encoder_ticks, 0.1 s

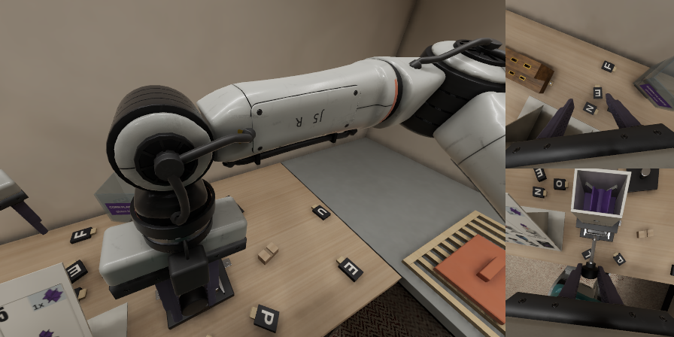R joints 108 10 -87 113 -71 82 -92, 283 47 238, -3 9 -100, 27 -96 -10, 36. L joints 120 69 -118 107 -97 85 -96, 474 425 198, 20 22 -95, 74 -67 0, 78. Torso joints 376. Base. Camera 156 -16 561, 79 -15 -59, -19 -98 0
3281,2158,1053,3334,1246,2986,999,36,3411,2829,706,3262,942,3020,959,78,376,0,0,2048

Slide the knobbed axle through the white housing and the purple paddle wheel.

3276,2150,1052,3300,1241,2991,976,0,3411,2830,706,3262,942,3019,958,78,376,0,0,2048
